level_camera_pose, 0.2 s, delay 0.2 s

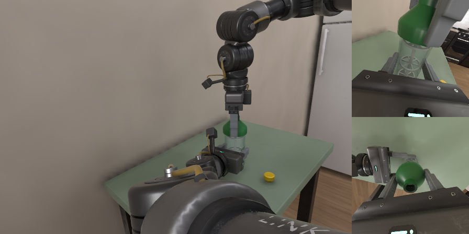R 155 286 620, 0 100 0, 29 0 96, 70. L 156 363 622, 57 17 80, 81 0 -58, 60. Camera 432, -3 36 93, 100 9 0
R539571405500600500529500596070 L539591405557517580581500442060

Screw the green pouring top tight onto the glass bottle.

R539571405500600500574500567082 L539591405557517580581500442051
